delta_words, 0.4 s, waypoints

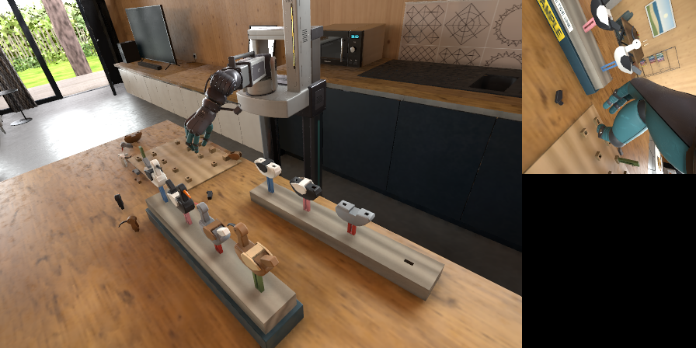R -270 443 901, -32 93 20, -56 -2 -83, 30, tips 15 25 122, 24 71 123, 6 70 123, -8 31 78, -18 32 70. Base. Camera 1541, -6 54 84, 99 11 0

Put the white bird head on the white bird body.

R left 130 down 10 away 68 tipnear 1 ccw 9 tipright 2 open 1t500500500i500500500m500499500r500500499l500500501 B500500500
